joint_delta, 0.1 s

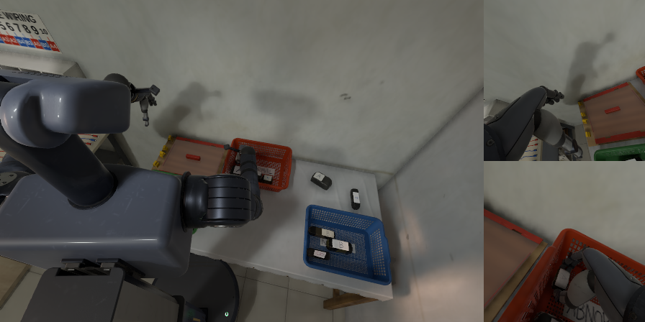R joints 19 13 -8 60 21 -40 14, 611 -259 779, 5 25 -97, 98 -22 -1, 39, tips 15 19 124, 24 72 126, 6 72 125, -10 42 56, -22 42 51. L joints 66 30 -58 113 41 -102 63, 541 93 1167, 0 0 -100, -100 0 0, 96, tips 15 12 123, 21 -106 124, 4 -106 125, -13 -107 122, -28 -104 102. Torso joints 840. Base. Camera -150 -250 1780, 60 -2 -80, -1 -100 2

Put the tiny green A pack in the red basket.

R499499500496499506500486t501517497i499491498m500491498r500500501l500500500 B500500500
